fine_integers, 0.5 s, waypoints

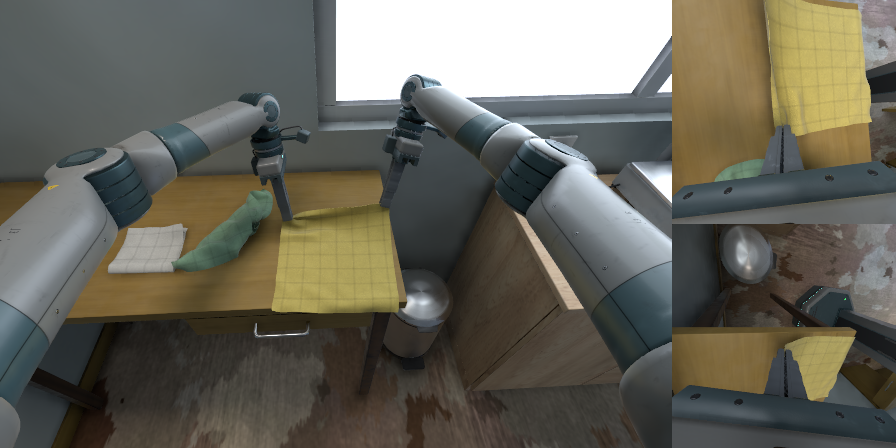R 712 -158 902, -36 25 -90, -93 0 37, 2. L 701 91 878, -27 -14 -95, -96 -1 28, 2. Base. Head -3 49. Camera 136 -4 1487, 65 -3 -76, -5 -100 0
71180,-15753,90166,20574,-21552,-6720,177,70069,9073,87801,20401,-19841,-1456,168,0,0,0,-504,8508

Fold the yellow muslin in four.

71168,-15774,90161,20563,-21541,-6727,0,70595,9298,88346,19896,-19210,-1788,0,-12,2,0,-508,8508
